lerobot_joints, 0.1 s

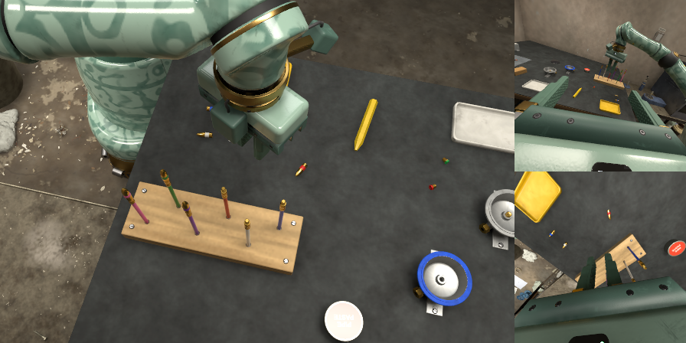R joints 139 11 -104 58 158 -120 165, 656 -88 135, 0 0 -100, 98 20 0, 18. L joints -48 72 101 141 141 -35 173, 455 259 241, 67 -74 -10, -74 -67 6, 110. Torso joints 104. Camera 861 -238 627, -32 24 -92, 60 80 0
{"right_j1.pos": 139.4, "right_j2.pos": 10.8, "right_j3.pos": -103.9, "right_j4.pos": 57.6, "right_j5.pos": 157.7, "right_j6.pos": -119.8, "right_j7.pos": 164.6, "right_grip.pos": 16, "left_j1.pos": -48.4, "left_j2.pos": 72.4, "left_j3.pos": 101.4, "left_j4.pos": 141.1, "left_j5.pos": 141.0, "left_j6.pos": -35.3, "left_j7.pos": 172.7, "left_grip.pos": 100, "t1.pos": 103.7}

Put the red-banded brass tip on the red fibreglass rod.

{"right_j1.pos": 135.0, "right_j2.pos": 4.1, "right_j3.pos": -103.3, "right_j4.pos": 51.1, "right_j5.pos": 153.9, "right_j6.pos": -116.9, "right_j7.pos": 161.7, "right_grip.pos": 16, "left_j1.pos": -48.4, "left_j2.pos": 72.4, "left_j3.pos": 101.3, "left_j4.pos": 141.1, "left_j5.pos": 141.1, "left_j6.pos": -35.3, "left_j7.pos": 172.6, "left_grip.pos": 100, "t1.pos": 103.7}
